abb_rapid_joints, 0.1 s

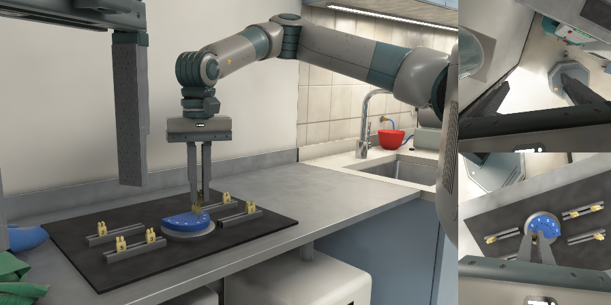R joints 110 21 -111 104 -74 73 -48, 568 -57 90, 0 0 -100, 83 56 0, 13. L joints -5 127 12 118 125 -78 30, 430 436 253, 0 0 -100, 0 -100 0, 128. Torso joints 691. Base. Camera 233 643 336, 35 -92 -19, -93 -36 0
T_ROB_R: MoveAbsJ [110.3,21.5,-110.8,103.9,-74.1,73.3,-47.5], vmax, fine, tool0;
T_ROB_R: g_MoveTo 12.5;
T_ROB_L: MoveAbsJ [-4.8,126.6,12.3,118.3,125.2,-78.2,30.2], vmax, fine, tool0;
T_ROB_L: g_MoveTo 128.0;
Set_torso [691.1];
Set_base [0.0,0.0,0.0];

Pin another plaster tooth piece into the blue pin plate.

T_ROB_R: MoveAbsJ [109.9,21.4,-111.0,103.8,-74.5,73.1,-47.5], vmax, fine, tool0;
T_ROB_R: g_MoveTo 2.8;
T_ROB_L: MoveAbsJ [-4.8,126.6,12.3,118.2,125.2,-78.2,30.2], vmax, fine, tool0;
Set_base [-0.1,0.1,0.0];
